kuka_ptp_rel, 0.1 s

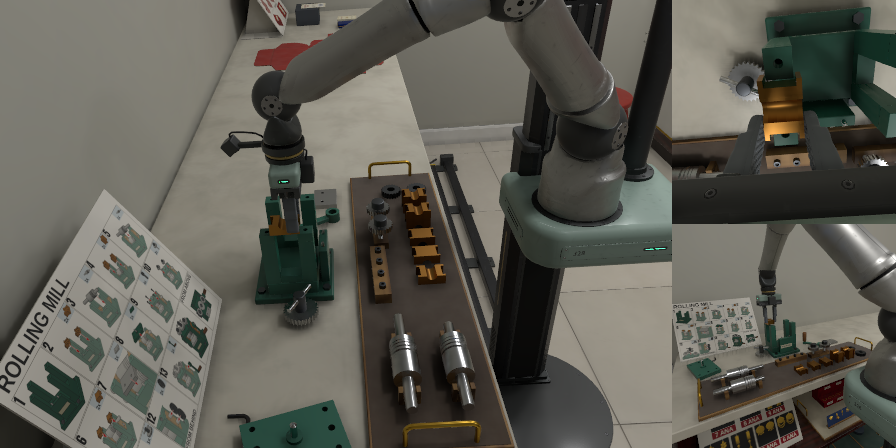R joints 51 37 -40 92 27 61 -8, 149 -540 178, 0 0 -100, -100 1 0, 33. Torso joints 513. Base. Camera 973 -439 718, -83 -3 -56, 1 100 -7

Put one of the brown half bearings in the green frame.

PTP_REL {A1 0.18, A2 0.35, A3 0.23, A4 0.24, A5 0.26, A6 -0.55, A7 -0.22}
GRIP(22.8)
